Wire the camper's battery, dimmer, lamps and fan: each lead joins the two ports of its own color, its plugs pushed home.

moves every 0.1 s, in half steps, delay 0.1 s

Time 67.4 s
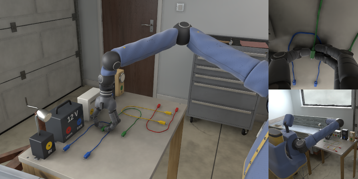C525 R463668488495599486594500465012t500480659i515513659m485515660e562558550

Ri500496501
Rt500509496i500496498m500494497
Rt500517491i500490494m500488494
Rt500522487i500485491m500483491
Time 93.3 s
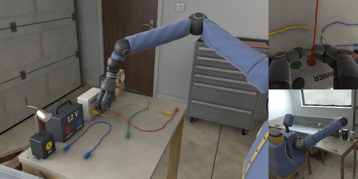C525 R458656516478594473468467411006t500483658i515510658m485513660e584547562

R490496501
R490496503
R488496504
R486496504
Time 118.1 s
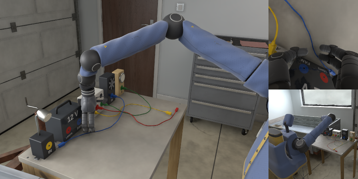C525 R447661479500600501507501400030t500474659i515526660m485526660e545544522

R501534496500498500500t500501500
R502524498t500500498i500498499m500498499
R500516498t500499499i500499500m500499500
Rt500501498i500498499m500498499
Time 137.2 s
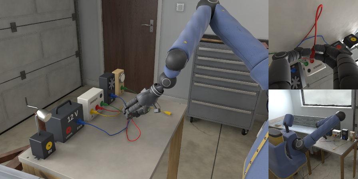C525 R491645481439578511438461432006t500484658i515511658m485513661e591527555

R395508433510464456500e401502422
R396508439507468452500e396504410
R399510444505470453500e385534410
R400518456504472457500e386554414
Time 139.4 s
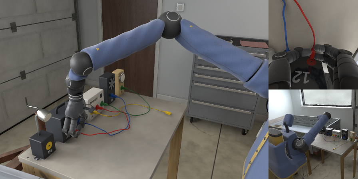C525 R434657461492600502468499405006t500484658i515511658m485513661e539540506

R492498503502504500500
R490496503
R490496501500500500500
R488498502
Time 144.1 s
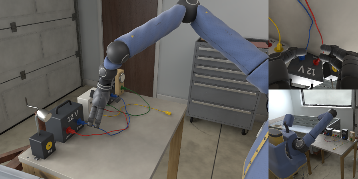C525 R457646471469595504504506400039t500469658i515530660m485529660e562526529

R587494542536446541500
R587494544542446536500e593484565
R586496546549448527500e578486551
R586496548553448518500
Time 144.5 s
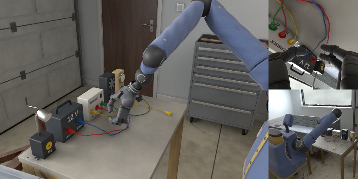C525 R474644481441580510536537414039t500469658i515530660m485529660e583521545

R584496548555448502500e565520559
R584496550555448490500e569520556
R580498551554450480500e565514545
R580496549553448474500e566524549
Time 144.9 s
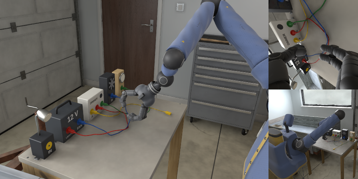C525 R492644493434574516561564454039t500469658i515530660m485529660e598521556

R580496549550448468500e568522546
R578496551543448463500e572506536
R576498549534448455500e573498526
R574498550525446448500e569526540
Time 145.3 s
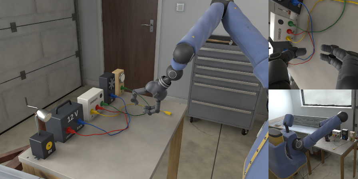C525 R507643502443580518581559498039t500469658i515530660m485529660e613524564

R572498550513444441500e559538542
R569500552503446439500
R568502550495446440500
R570504550487446443500
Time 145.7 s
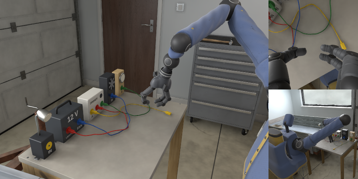C525 R524645515475596510588519543039t500469658i515530660m485529660e626528571

R574510552480444448500e520514511
R572520552477448457500
R568532546481456468500
R552542535487466480500
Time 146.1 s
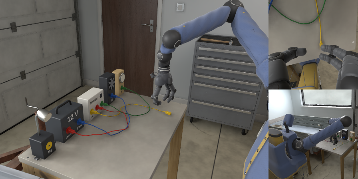C525 R540648526506600494568500574039t500469658i515530660m485529660e631531574

R533546519492480489500
R515536508497492494500
R506518501500498498500
R500502498
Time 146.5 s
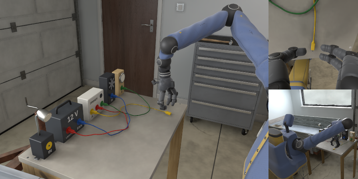C525 R546657530514598490557500582039t500469658i515530660m485529660e632536577

Re500496498
hold
hold
R501516496t500507500i500495500m500495500
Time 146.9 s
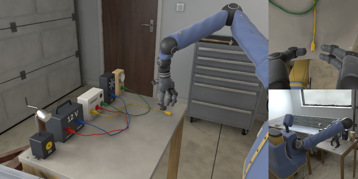C525 R546657530514598490557500582039t500469658i515530660m485529660e632536576

R501534496
R502544498500498500500i500495500m500495500
R502538498i500495500m500495500
R502524498t500501500i500495500m500495500
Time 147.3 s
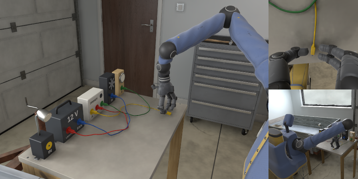C525 R546665530515598490557500583027t500475658i515525660m485525660e629539578

R502512498t500501500i500495500m500495500
Rt500502500i500495500m500495500
Rt500503500i500496501m500495500
Rt500504500i500496501m500495500
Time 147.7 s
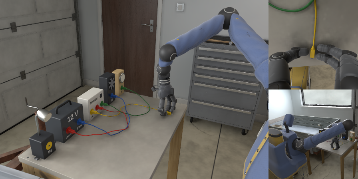C525 R547667530514599490557500582020t500477659i515519659m485519660e629541578

Rt500504500i500496501m500495500
Rt500504500m500495500
Rt500504500i500497502m500495500
Rt500499500i500497502m500500499
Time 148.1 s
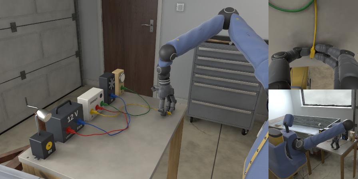C525 R546667530514599490557500582011t500481659i515515659m485514661e629541578

Ri500497501
Ri500496501m500501499
Rt500509496i500497499m500493497
Rt500517491i500492496m500486494
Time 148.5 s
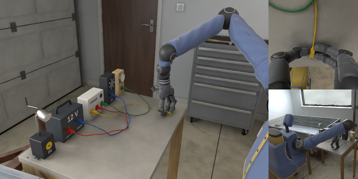C525 R546667530514599490557500582011t500480659i515511659m485514660e629541578

Rt500522486i500488492m500482490
R499496496i500486492m500482490
R499476492t500520487
R495454482502504502500t500517489i500489494m500484492e507478491
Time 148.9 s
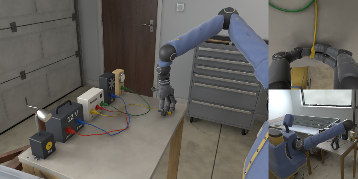C525 R546667530514599490557500582006t500483658i515511658m485513660e629541578

R485434456505518507500t500515492i500491496m500486494e508468487
R473432427508532513500e504470487
R464444408509542523500t500515491m500486493e498478488
R460464397511546531500t500517489i500488494m500484492e488484488
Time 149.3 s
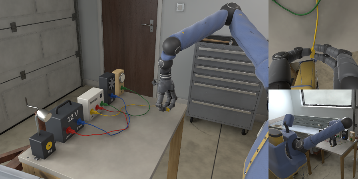C525 R543656521508599492566501575006t500483659i515511659m485513660e629535576

R458476393510550537500t500519488i500487493m500482491e476486485
R454484394506554542500t500521486i500485492m500480489e459484480
R450490398500554542500e444482474
R449492400496554543500e426480467
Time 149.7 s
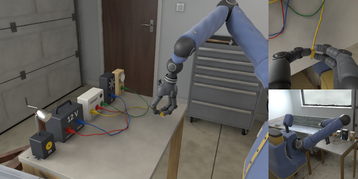C525 R532650498478598502588519543006t500483659i515510659m485513660e623529571

R447494403488554544500e417482456
R443494403482554543500e405482447
R440494408475552536500e405488445
R434492409468552529500e407494443
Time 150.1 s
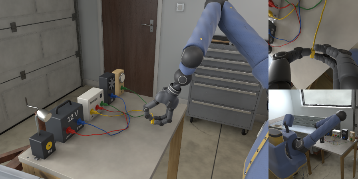C525 R520649478453588507588547504006t500483659i515510659m485513660e604523560

R430492413461552524500e418504452
R428492414457552521500e423512459
R425494418454548519500e432522468
R421494421452548517500e435528469
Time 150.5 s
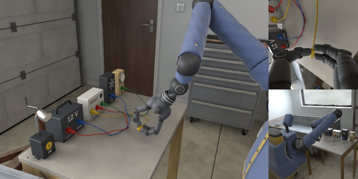C525 R505648460442581504573554459006t500483659i515510659m485513660e585521547

R418494425452546515500e440534477
R417494430449544512500e445540484
R411494434448544502500e453546495
R408494441448542490500e460554502
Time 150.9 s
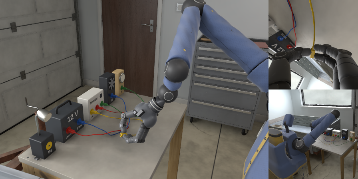C525 R488647444435576496549537421006t500483659i515510659m485513660e571526539

R403494446446540480500e465558507
R402492450447538472500
R398490455449536467500
R397494459451536467500
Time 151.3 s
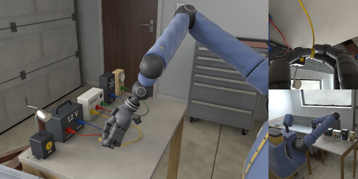C525 R468646432447583484525497403006t500483659i515510659m485513660e562536538

R391496464453536467500e450572487
R390504470457536466500e446572480
R391522488461534469500e449584483
R396542507466532475500e454594489
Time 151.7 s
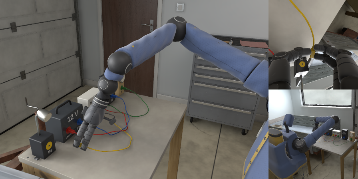C525 R446646425463587468494463407006t500483659i515510659m485513660e551549534

R409546524473528484500e467582495
R423538528483522492500
R439522525491512497500
R456508519
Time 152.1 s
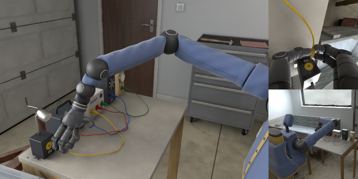C525 R427655429467585460473450418006t500483659i515510659m485513660e543565531

R475500510
Rt500519488i500488493m500483491
Rt500516491i500490495m500485493
hold
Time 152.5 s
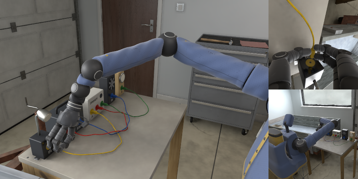C525 R423656431467585459472450418006t500483659i515510659m485513660e541567530

Rt500516490m500485492
R498498502500502500500
R497496507500504500500
R495496507
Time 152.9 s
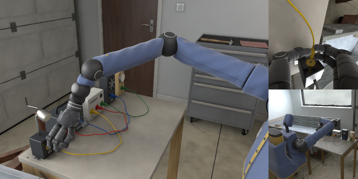C525 R423656432466585460472450418006t500483659i515510659m485513661e542567530

R493496505
R492496503
R492498501
R490498501
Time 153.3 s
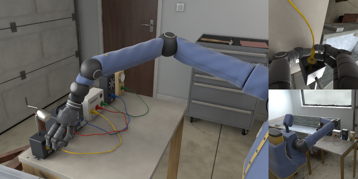C525 R421656433466585460471450418006t500483659i515510659m485513661e542567530

R488498504
R486496504
R486496504
R483496507500502500500t500517489i500489494m500484491e492496487
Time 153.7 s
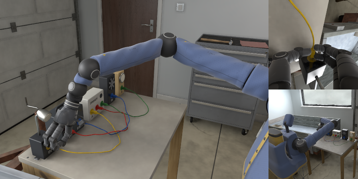C525 R418656434466585460471450418006t500483659i515510659m485513661e541568529

R479496509t500519488i500487493m500482490e492498487
R483496509t500521486i500486492m500481489
Rt500522485i500485491m500480488
R498496502
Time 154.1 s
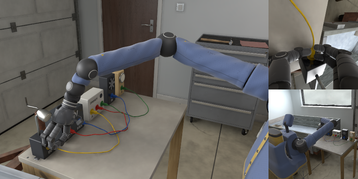C525 R417656435466585460470450419006t500483659i515510659m485512661e540567527

R506496499
hold
R506496499
hold
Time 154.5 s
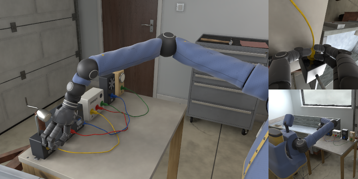C525 R417656435466585460470450419005t500484659i515510659m485513661e540567528

hold
R506496499t500520487i500487493m500482490
R508496497t500509493i500497497m500493494
Rt500497499i500508500m500505498
Rt500492501i500512501m500509499
Rt500491500i500513501m500509499
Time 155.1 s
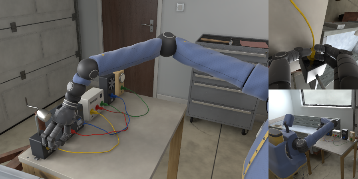C525 R417656435466585460470450419007t500483659i515512659m485514661e540567528

Ri500508501
Rt500498499i500503500m500503500
R506496499t500497499i500503500m500504500
R522478501t500490499i500511500m500511500
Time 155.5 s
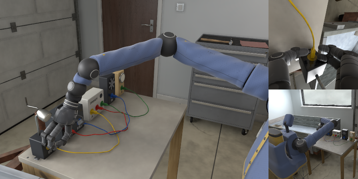C525 R418655435466585460470450419026t500475659i515523660m485523660e541567528

R540456500502500500500t500486506i500519512m500519512
R563434489507502503500t500484512
R577416472513504508500t500490511m500511510e535432515
R577400458522506513500i500503503e529406490
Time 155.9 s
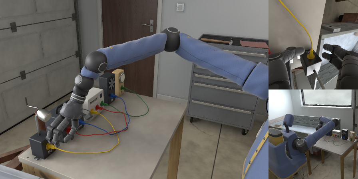C525 R428646434463585463470452418059t500460667i515541670m485541670e545562532

R563396450529508518500t500498502e518394461
R549390452531510520500t500497501e515386441
R537392462531510520500t500500499e514390431
R525404476527508516500t500501499e515408437
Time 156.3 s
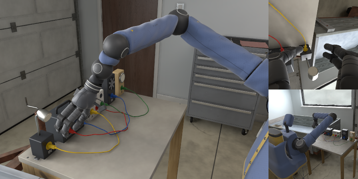C525 R440624426450585482470464411065t500455671i515543672m485543672e551540527

R516420483520506511500e513432450
R509438491513504508500t500499500e511452464
R507458493509502505500
R503480495
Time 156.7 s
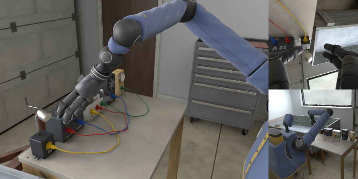C525 R443609424443582495470473409064t500456670i515543672m485543672e554524516

R502492498
hold
hold
R501498496
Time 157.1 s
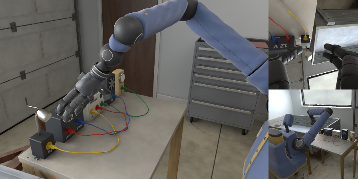C525 R443608424443582496470474408065t500456670i515543672m485543672e555522515

hold
R501498496
R501498496
hold
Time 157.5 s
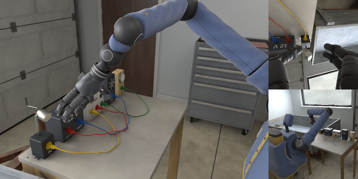C525 R443608423443582496470474408065t500456670i515543672m485543672e555522515

hold
hold
hold
hold
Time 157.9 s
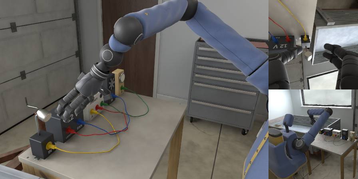C525 R443608423443582496470474408065t500456670i515543672m485543672e555522515

done
